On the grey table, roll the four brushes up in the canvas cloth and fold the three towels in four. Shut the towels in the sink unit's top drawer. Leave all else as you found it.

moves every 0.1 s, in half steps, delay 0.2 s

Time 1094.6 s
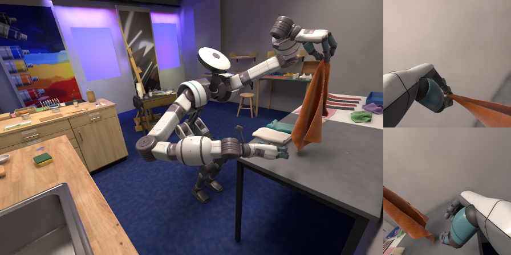C524 R599620430572531562565500424040t521528653i530588654m506588654e434620453 L658522462560580496456537582000t523454654i532436655m505442653e670528578

hold
hold
hold
hold
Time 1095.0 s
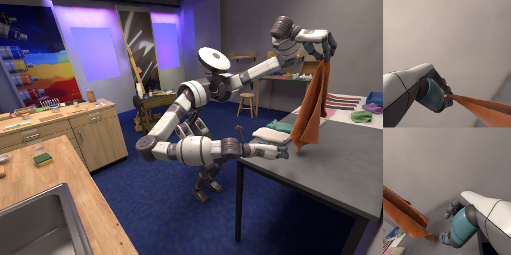C524 R599620430572531562565500424040t521528653i530588654m506588654e434620453 L658522462560580496456537582000t523454654i532436655m505442653e670528578

hold
hold
hold
hold
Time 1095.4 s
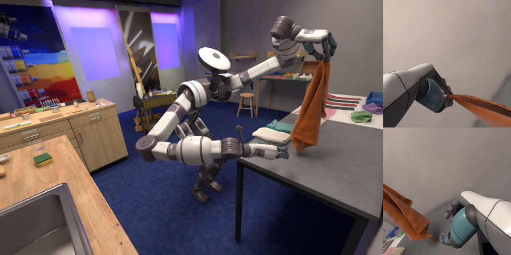C524 R599620430572531562565500424040t521528653i530588654m506588654e434620453 L658522462560580496456537582000t523454654i532436655m505442653e670528578

hold
hold
hold
hold
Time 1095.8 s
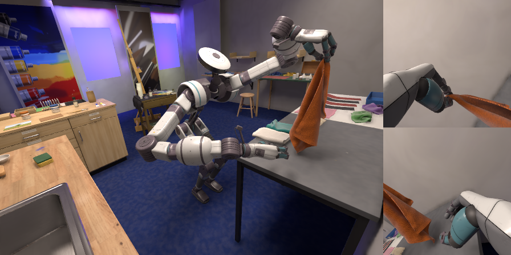C524 R599620430572531562565500424040t521528653i530588654m506588654e434620453 L658522462560580496456537582000t523454654i532436655m505442653e670528578

hold
hold
hold
hold
